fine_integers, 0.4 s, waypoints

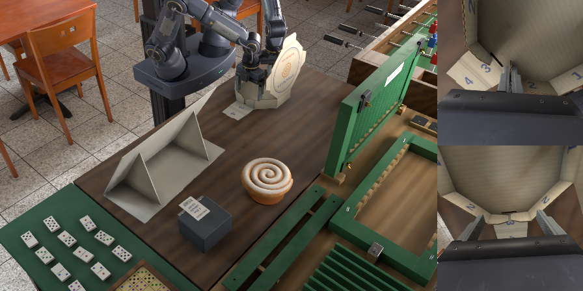R 469 -99 58, 0 0 -100, 100 0 0, 101. L 434 102 28, -1 -1 -100, -65 -76 1, 2. Base. Camera 1296 -1232 1046, -49 55 -68, 75 66 0
46909,-9943,5808,22223,22169,11,10090,43412,10235,2787,29353,-10886,-65,212,0,0,0

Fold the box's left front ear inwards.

46838,-9942,4865,22197,22147,47,10111,44012,11612,2712,31376,-913,13,2410,1,14,0
